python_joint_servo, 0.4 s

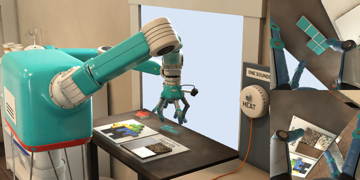R joints 121 67 -119 116 -66 63 70, 410 -253 163, 0 0 -100, -97 24 0, 61, tips 0 -37 123, 96 0 108, 0 37 123, -96 0 108. L joints 91 10 -81 46 -86 83 -111, 548 2 60, -1 0 -100, -96 -29 1, 63, tips 0 38 123, 92 0 112, 0 -38 123, -94 0 110. Torso joints 434. Base. Camera -405 -1605 699, 43 87 -26, 89 -45 -2
right.servo_j([2.119, 1.174, -2.081, 2.024, -1.144, 1.093, 1.227])
right.gripper.move(0.061)
right.move_thumb(0.000, -0.037, 0.123)
right.move_index(0.096, 0.000, 0.108)
right.move_middle(0.000, 0.037, 0.123)
right.move_ring(-0.096, 0.000, 0.108)
left.servo_j([1.586, 0.181, -1.419, 0.800, -1.498, 1.443, -1.932])
left.gripper.move(0.063)
left.move_thumb(0.000, 0.038, 0.123)
left.move_index(0.092, 0.000, 0.112)
left.move_middle(0.000, -0.038, 0.123)
left.move_ring(-0.094, 0.000, 0.110)
torso.move(0.434)
base.move(0.000, 0.000, 0.000)

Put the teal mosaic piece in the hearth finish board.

left.servo_j([1.580, 0.179, -1.429, 0.818, -1.511, 1.429, -1.914])
left.gripper.move(0.064)
left.move_index(0.096, 0.000, 0.109)
left.move_middle(0.000, -0.039, 0.123)
left.move_ring(-0.096, 0.000, 0.108)
